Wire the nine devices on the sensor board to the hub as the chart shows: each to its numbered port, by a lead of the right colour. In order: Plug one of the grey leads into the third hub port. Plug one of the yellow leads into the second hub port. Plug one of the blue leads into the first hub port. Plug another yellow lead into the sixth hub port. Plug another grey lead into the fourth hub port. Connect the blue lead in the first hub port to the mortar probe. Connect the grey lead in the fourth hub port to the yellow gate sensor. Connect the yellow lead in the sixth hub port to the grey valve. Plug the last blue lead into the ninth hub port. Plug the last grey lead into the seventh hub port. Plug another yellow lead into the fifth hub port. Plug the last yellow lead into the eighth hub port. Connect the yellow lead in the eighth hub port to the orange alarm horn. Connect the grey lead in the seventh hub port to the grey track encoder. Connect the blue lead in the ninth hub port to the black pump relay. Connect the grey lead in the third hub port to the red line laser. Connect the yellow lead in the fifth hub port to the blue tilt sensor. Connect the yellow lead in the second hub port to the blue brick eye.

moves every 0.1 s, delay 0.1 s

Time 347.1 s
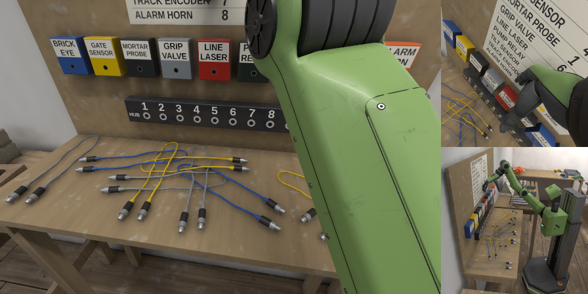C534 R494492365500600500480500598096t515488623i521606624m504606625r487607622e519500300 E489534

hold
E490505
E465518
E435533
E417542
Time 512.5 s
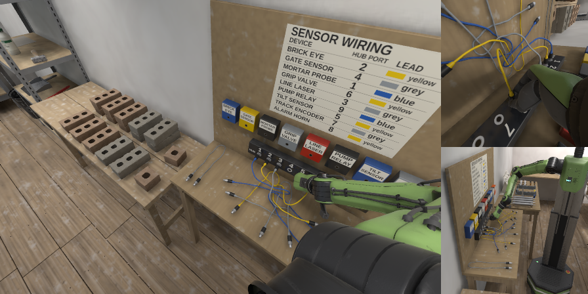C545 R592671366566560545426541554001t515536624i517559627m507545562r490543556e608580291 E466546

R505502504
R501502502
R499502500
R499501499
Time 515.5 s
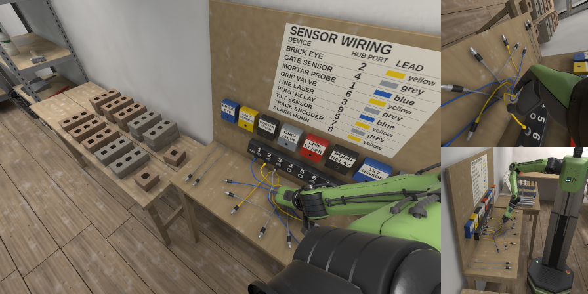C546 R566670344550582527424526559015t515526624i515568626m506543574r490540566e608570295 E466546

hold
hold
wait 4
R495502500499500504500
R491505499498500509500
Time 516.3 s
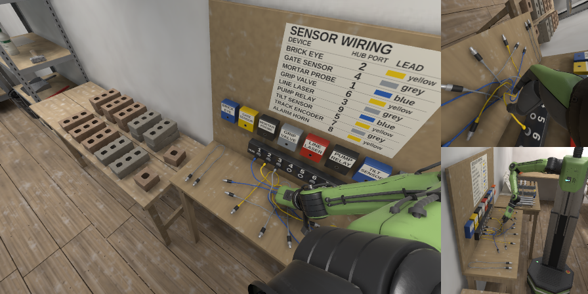C546 R566670344550582527423526559015t515526624i515568626m506543574r490540566e608570295 E466546

R488507497496500512500
R486507495494500515500
R486507494493499517500
R488507493492499517500
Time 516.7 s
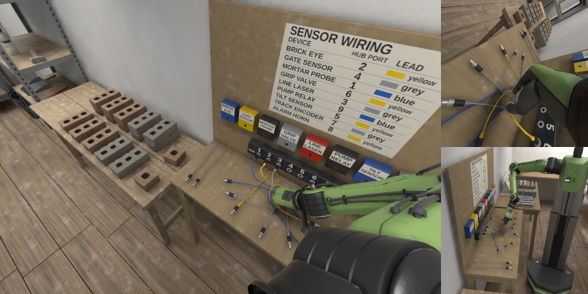C546 R561673342534591522420516557015t515526624i515568626m506543574r490540566e608570295 E466546

R490505492491499517500
R492503491491499517500
R495502489490499516500
R498501487490499515500
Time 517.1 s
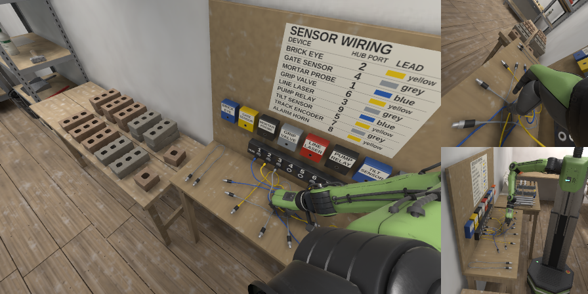C546 R555676339510599510416503555015t515526624i515568626m506543574r490540566e608570295 E466546

R500499486489499515500
R503497485488499515500
R505496484488499513500
R505495484490499511500
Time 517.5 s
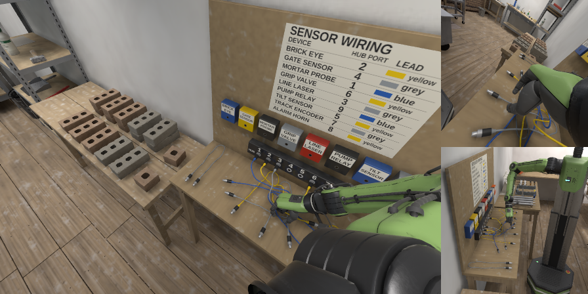C546 R554675332487599494416493554015t515526624i515568626m506543574r490540566e608570294 E466546

R505495486492500510500
R505496488493500508500
R503497493496500504500
hold
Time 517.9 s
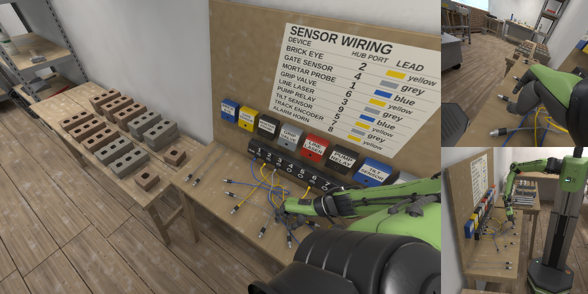C546 R556673325472594480417487555015t515526624i515568626m506543574r490540566e609570292 E466546

hold
hold
hold
B503500501
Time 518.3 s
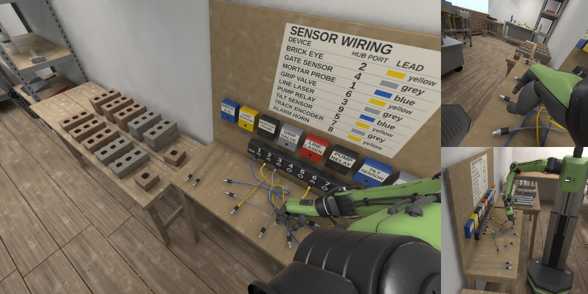C546 R557673325472594480417487555015t515526624i515568626m506543574r490540566e609570292 E466546

B514500502
B528500504
B541500506
B551500508
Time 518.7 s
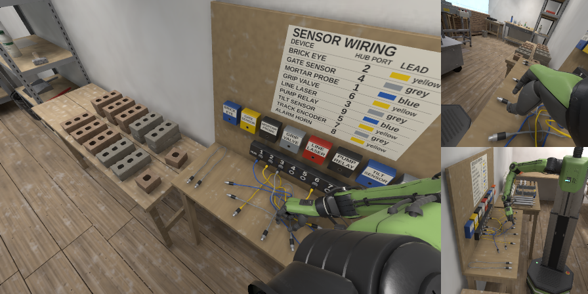C545 R556673326472594480418487555015t515526624i515568626m506543574r490540566e608570294 E466546

B558500509
B559501509
B556501508
B549500506
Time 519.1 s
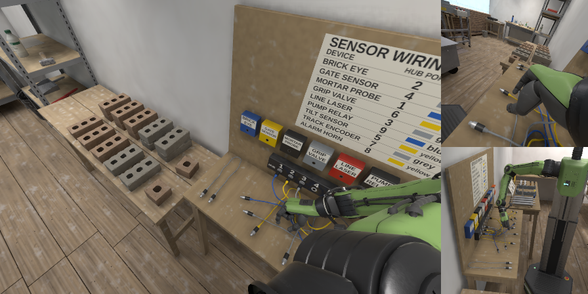C546 R557673325472594480417487555015t515526624i515568626m506543574r490540566e609570292 E466546

B539500504
B526500504
B512500503
B502500505
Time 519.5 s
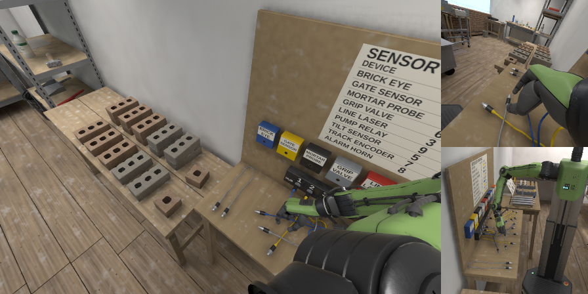C546 R557673324472594479417488555015t515526624i515568626m506543574r490540566e610570291 E466546

B499500514
B499500526
B500500537
B500500547
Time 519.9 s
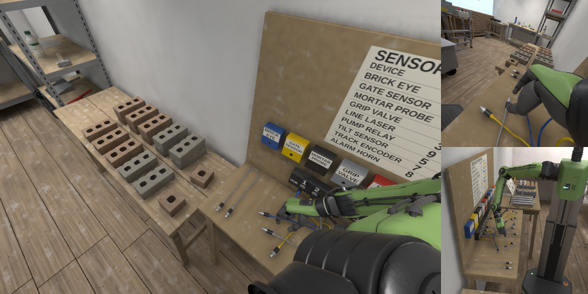C545 R556673325472594480417487555015t515526624i515568626m506543574r490540566e608570293 E466546

R498500501 B500500556
R499499499 B500500564
B500500570
B500500574
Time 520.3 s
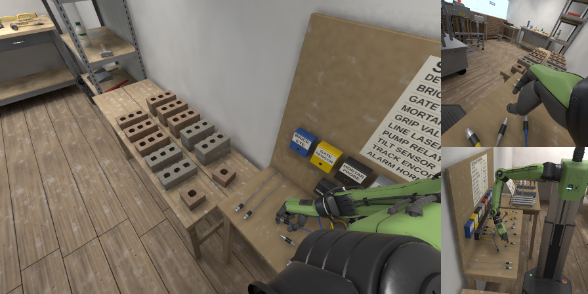C546 R556673325472594480417487555015t515526624i515568626m506543574r490540566e607570295 E466546

B500500577
B500500579
R499499500 B500500578
B500500576
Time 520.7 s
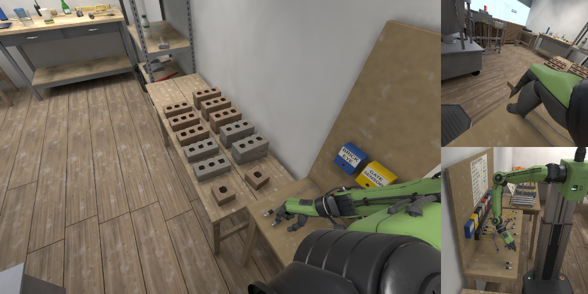C546 R556673325472594480417487555015t515526624i515568626m506543574r490540566e609570292 E466546

B500500572
B500500567
B500500560
R501500499 B500500551
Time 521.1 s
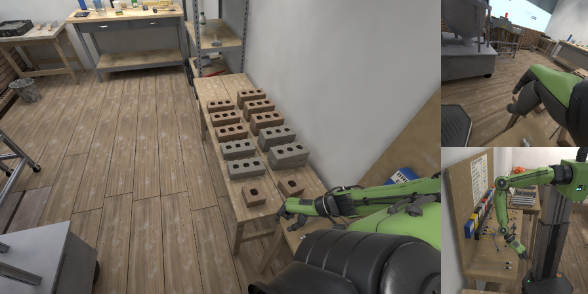C546 R556673325472594480417487555015t515526624i515568626m506543574r490540566e609570292 E466546

B500500541
B500500532
B500500521
B500500509
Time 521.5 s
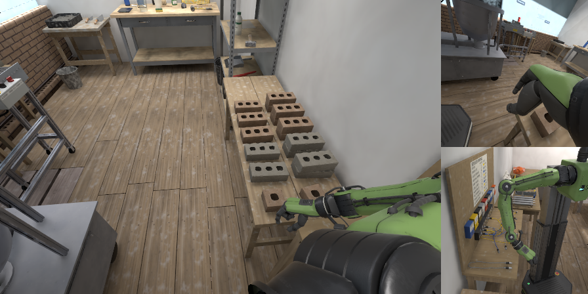C546 R556673325472594480417487555015t515526624i515568626m506543574r490540566e609570292 E466546

R501500499
hold
hold
hold
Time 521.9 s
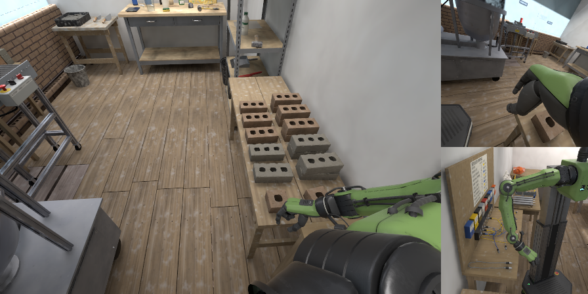C546 R556673325472594480417487555015t515526624i515568626m506543574r490540566e609570292 E466546

hold
R510501498497502502500
R522502495494505503500
R533502493491508505500
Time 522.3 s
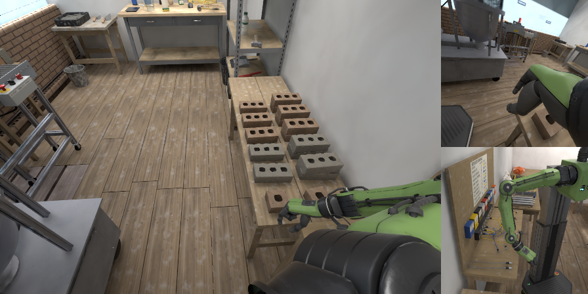C546 R561673324469592477420488558015t515526624i515568626m506543574r490540566e610571290 E466546

R540502492490511506500
R544503490490514505500
R545504488490515504500
R542506487492516503500
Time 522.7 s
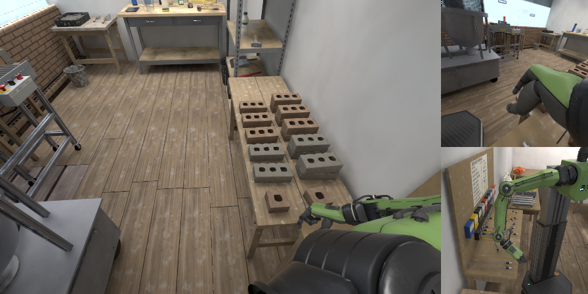C546 R579674320457585471434492574015t515526624i515568626m506543574r490540566e611575283 E466546

R539509487494517502500
R536512487495517500500
R534515487495518499500
R530516488496518499500
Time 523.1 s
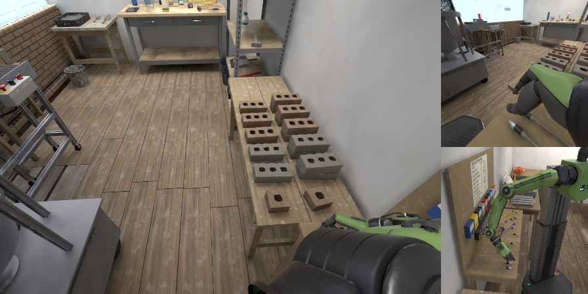C546 R593678315449582475452497588015t515526624i515568626m506543574r490540566e612580275 E466546

R527516488497516498500
R523515490497514498500
R519514491497512498500
R514511493498510498500
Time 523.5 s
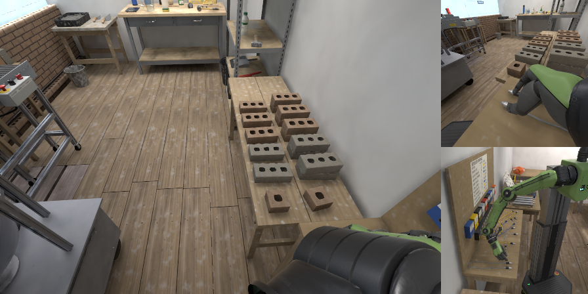C546 R604685311446582483474503597015t515526624i515568626m506543574r490540566e610587268 E466546

R511508495499507499500
R505504497
R501501499500501499500
hold
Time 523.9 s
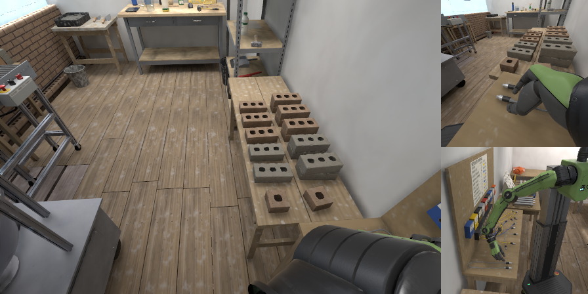C546 R608688309445583487483504598015t515526624i515568626m506543574r490540566e609591265 E466546

hold
R492502503
R485505505501499500500
R485508505501499498500
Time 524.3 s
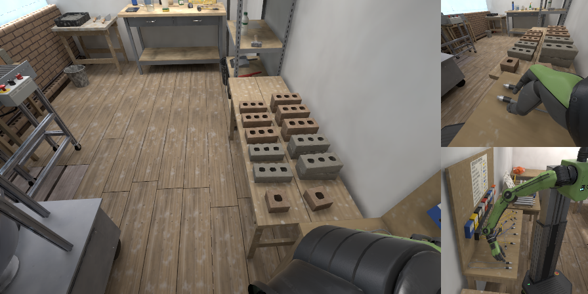C546 R606689310446583487482504598015t515526624i515568626m506543574r490540566e609591265 E466546

R489510503501500496500
R493512500502501496500
R495512499502502497500
R497511499502502498500
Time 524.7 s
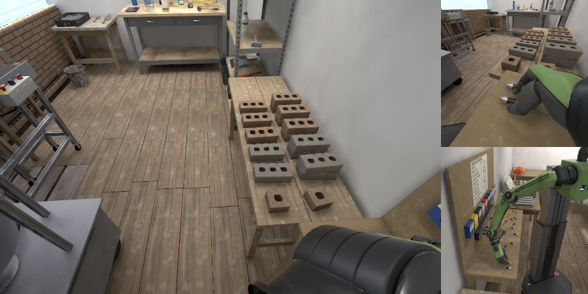C546 R602693310450586489483503598015t515526624i515568626m506543574r490540566e608592264 E466546

R498508500502502498500
R499505500
hold
hold
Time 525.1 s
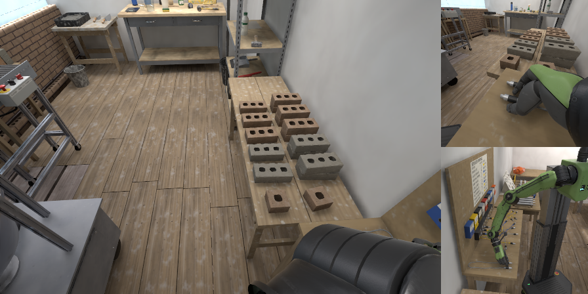C546 R602696311451587492485501599015t515525624i515568626m506543574r490540566e607595262 E466546

Rt500505500i500494500
hold
Rt500506500i500494500
Rt500505500i501493500
Rt500505500i501492500
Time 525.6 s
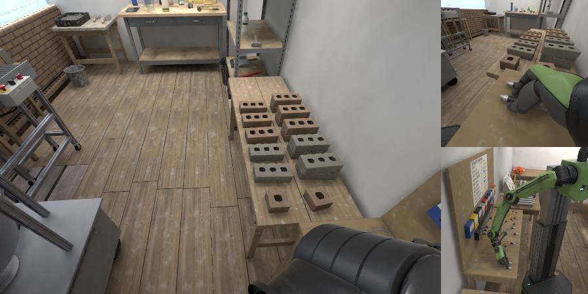C546 R602696311451587492485501599009t515530625i515565626m506543574r490540566e607595262 E466546

Rt500505500i501491499
Rt500505500i501489499
Rt499501499i500491498
Rt501511496i502484494m500500499r500500499
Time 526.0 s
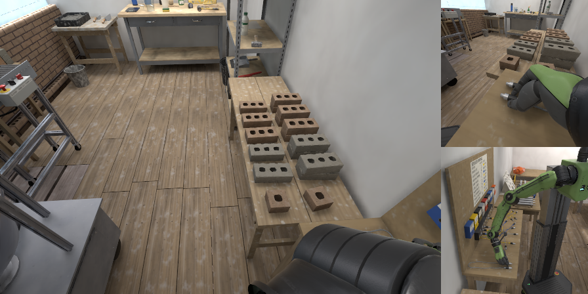C546 R602696312451587492485500599004t516534625i516562627m506544574r490540566e607595263 E466546

Rt502521492i504474489m500500497r500500497
Rt503529487i505468484
Ri505470486m500500497r500500497
R500499497498500500500i506470486m500500497r500500497
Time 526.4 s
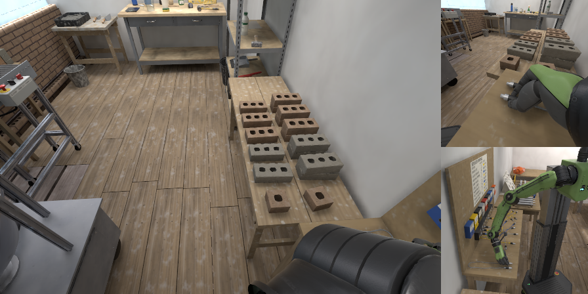C546 R602696311451587492485501599001t515535624i516559626m506544571r490541563e607595262 E466546

R499495498498499501500t503527488m500500497
R500490499498497502500m500500497r500500497
R500487500497497503500t504520492i504477490m500500497r500501497
R500486500497497503500t503513496i503484495m500500497
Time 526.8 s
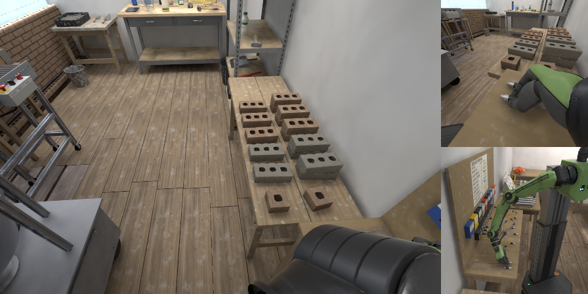C546 R601694310450586489483502599001t514535624i516559626m506544568r490541560e608593263 E466546

R500487500497497503500m500500497r500501497
R500491500498498502500i501485495m500500497r500501498
hold
hold
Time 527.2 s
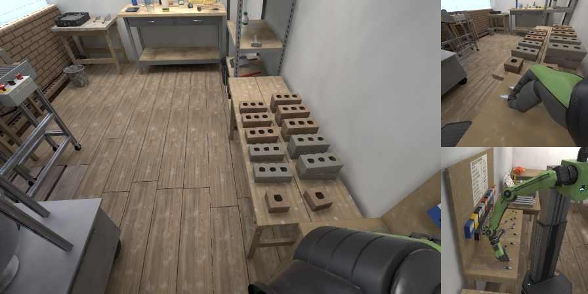C546 R601689310447583484479506598003t515534624i517559627m506544565r490542557e610589265 E466546

R499500500t503515495m500501499r500501499
hold
R501499503499502500500t503518494i502482493
R503498508496504499500t503519494i503482493
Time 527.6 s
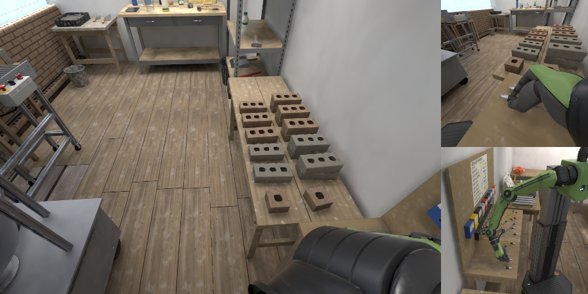C546 R601689311447583484479506598003t515534624i516559626m506545563r490543555e610589266 E466546

R504498514493508498500
R504498519491511497500
R504498522490513497500i502482493
R504498522490515496500
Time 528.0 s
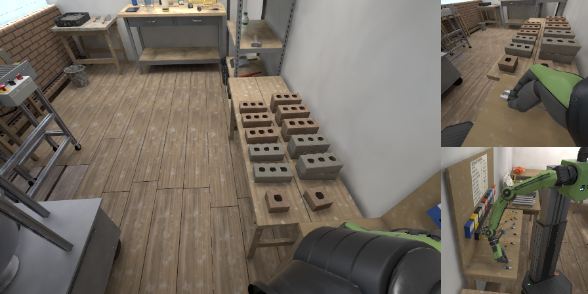C546 R603688317447583481493517598003t515534625i517559626m506545563r490543555e611584271 E466546

R503499521491516496500
R502500520493516495500
R502500518494516494500
R501500517494517494500
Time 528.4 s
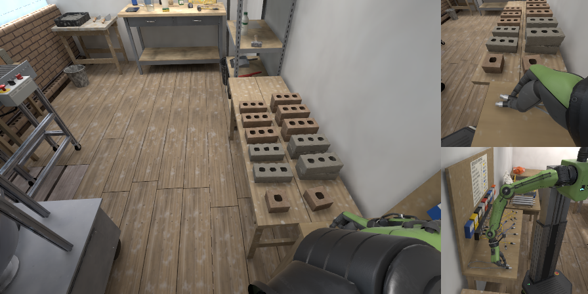C546 R604688325448584483514528595003t515534625i516559626m506545563r490543555e612580275 E466546

R499501515496517494500
R497503513498517493500
R496504510500517493500t504519493
R495503508501517492500
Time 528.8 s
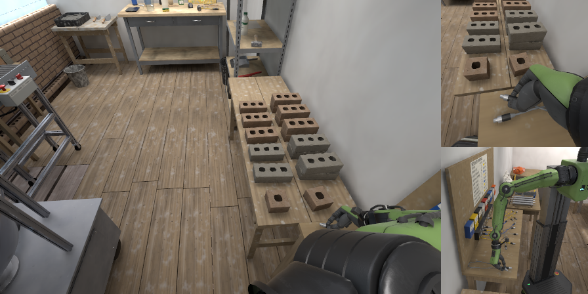C546 R604689332452587490540532586003t515534625i516559626m506545563r490543555e612576280 E466546

R495501506502516491500
R496499504502515490500t503519493
R497497502503515490500
R497494500504516490500
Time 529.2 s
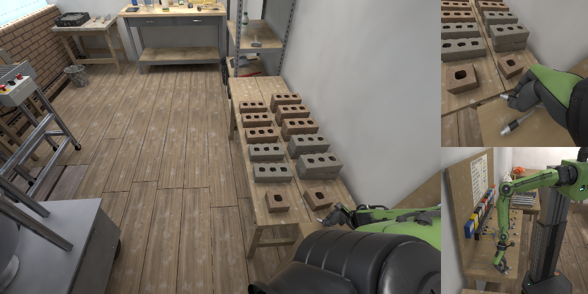C546 R603689335463593502564523574003t516534624i516559626m506545563r490543555e612576281 E466546

R497491498504516490500
R496488498505515490500
R496485497505515491500
R496482497506514491500t503522491i503478491
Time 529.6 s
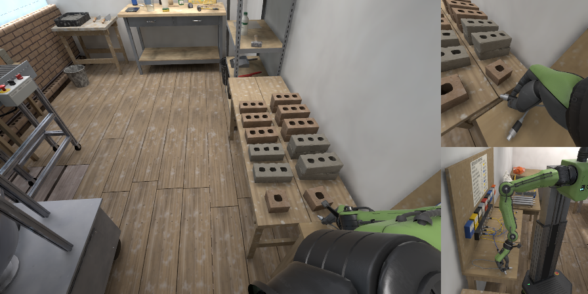C546 R602686336479597515582508557003t516534624i516559626m506545563r490543555e612576281 E466546

R497480497507514490500t504526489i505475489
R498479496507514490500t504529487i505472487
R499478496507514490500t505532485i507468484
R499476497508514490500t505535483i507465482
